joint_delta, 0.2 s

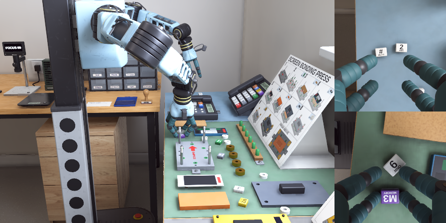R joints 84 73 -122 132 70 -48 60, 302 -186 22, 0 31 -95, 100 2 0, 20, tips 19 -18 131, 19 18 131, -19 19 132, -19 -20 132. L joints 96 76 -112 120 -110 61 -47, 459 298 111, 30 -4 -95, -13 -99 0, 30, tips 19 23 131, 19 -23 131, -19 -24 131, -19 23 131. Torso joints 716. Base. Camera 110 -1344 501, 12 94 -33, 99 -13 -2

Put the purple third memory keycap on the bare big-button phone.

R503503502503504497498499t500500500i500499500m500498499r500504499 L500500500500500500500501t500499500i500500500m500500500r500500500 B500500500
